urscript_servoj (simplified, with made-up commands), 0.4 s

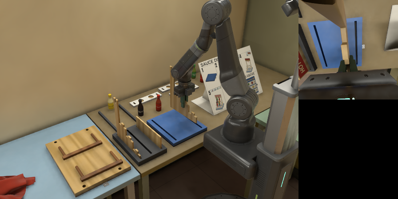R joints -23 29 116 2 38 21, 380 73 955, -5 1 -100, 0 -100 -1, 8. Torso joints 521. Base. Camera -660 986 1844, 71 -47 -53, -56 -83 -3
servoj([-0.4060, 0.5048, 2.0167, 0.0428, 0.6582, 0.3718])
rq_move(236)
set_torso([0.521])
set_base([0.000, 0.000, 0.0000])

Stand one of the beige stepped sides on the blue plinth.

servoj([-0.2905, 0.5827, 2.0527, 0.0317, 0.5519, 0.2645])
rq_move(255)
